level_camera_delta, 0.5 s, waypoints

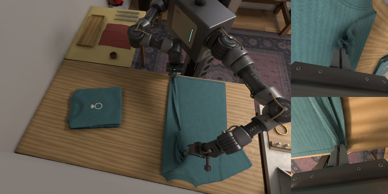R 181 987 673, 11 99 -2, -98 11 18, 5. L 205 979 138, -49 87 0, -86 -49 15, 4. Base. Camera 1016, -2 89 46, 100 3 0

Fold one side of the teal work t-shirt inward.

R502502500499500500502 L505511499500500502496
